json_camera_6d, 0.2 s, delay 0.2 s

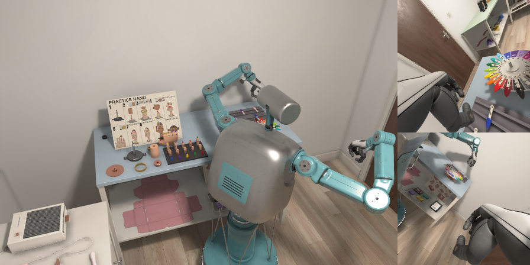R 772 131 1606, 2 81 58, -22 -56 80, 8, tips 18 31 106, 18 64 108, 7 43 74. L 389 -224 2115, 3 81 59, -97 -13 23, 8, tips 18 -31 107, 18 -64 108, 6 -44 74. Base. Camera 1221, -2 -81 -58
{"right": {"position": [0.772, 0.131, 1.606], "rotation": [-0.974, 0.148, -0.169, -0.223, -0.563, 0.796], "gripper": 0.008, "thumb": [0.018, 0.031, 0.106], "index": [0.018, 0.064, 0.108], "middle": [0.007, 0.043, 0.074]}, "left": {"position": [0.389, -0.224, 2.115], "rotation": [-0.260, 0.571, -0.778, -0.965, -0.132, 0.225], "gripper": 0.008, "thumb": [0.018, -0.031, 0.107], "index": [0.018, -0.064, 0.108], "middle": [0.006, -0.044, 0.074]}, "base": [0.000, 0.000, 0.000]}

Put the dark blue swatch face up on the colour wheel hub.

{"right": {"position": [0.772, 0.131, 1.607], "rotation": [-0.974, 0.148, -0.169, -0.223, -0.562, 0.796], "gripper": 0.007, "thumb": [0.018, 0.031, 0.106], "index": [0.018, 0.064, 0.108], "middle": [0.007, 0.043, 0.074]}, "left": {"position": [0.391, -0.207, 2.126], "rotation": [-0.163, 0.580, -0.798, -0.986, -0.079, 0.144], "gripper": 0.007, "thumb": [0.018, -0.031, 0.107], "index": [0.018, -0.064, 0.108], "middle": [0.006, -0.044, 0.074]}, "base": [0.000, 0.000, 0.000]}
